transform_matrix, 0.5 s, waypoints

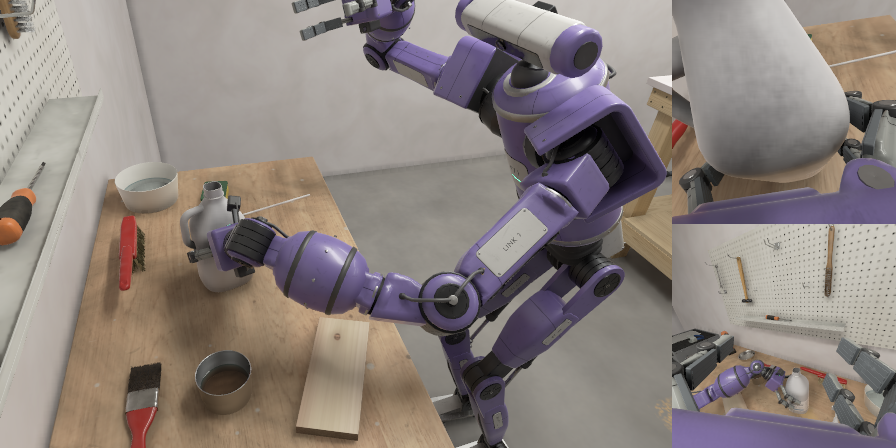R 496 -151 512, 85 53 -8, 48 -82 -30, 128. L 744 -34 81, 21 -78 -59, -96 -26 0, 117. Camera 728 825 732, -22 -79 -58, -97 26 1
right matrix: 0.230 0.482 0.845 0.496 -0.217 -0.821 0.528 -0.151 0.949 -0.305 -0.084 0.512; gripper: 0.128
left matrix: 0.156 -0.964 0.214 0.744 -0.565 -0.265 -0.781 -0.034 0.810 0.001 -0.587 0.081; gripper: 0.117

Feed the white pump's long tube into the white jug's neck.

right matrix: 0.257 0.474 0.842 0.503 -0.211 -0.823 0.527 -0.156 0.943 -0.314 -0.112 0.494; gripper: 0.119
left matrix: 0.159 -0.963 0.219 0.743 -0.565 -0.270 -0.780 -0.028 0.810 0.000 -0.587 0.087; gripper: 0.097
